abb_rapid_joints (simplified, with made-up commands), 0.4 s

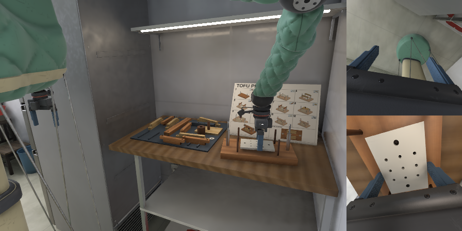R joints 35 80 -75 87 81 -50 -77, 538 -742 852, 0 0 -100, 100 -5 0, 98. L joints 24 61 -70 139 41 -86 74, 366 228 965, 0 0 -100, 0 -100 0, 110. Torso joints 946. Base. Camera -425 -631 1265, 92 27 -28, 26 -96 -5
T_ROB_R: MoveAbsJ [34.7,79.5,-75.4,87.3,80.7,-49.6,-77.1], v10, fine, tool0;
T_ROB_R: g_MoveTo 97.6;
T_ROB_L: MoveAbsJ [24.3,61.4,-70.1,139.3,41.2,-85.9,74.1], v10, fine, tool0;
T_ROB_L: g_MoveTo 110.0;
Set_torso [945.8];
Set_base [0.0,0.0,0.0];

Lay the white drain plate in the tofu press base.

T_ROB_R: MoveAbsJ [34.3,78.9,-75.5,86.6,80.6,-49.1,-77.3], v30, fine, tool0;
T_ROB_R: g_MoveTo 87.5;
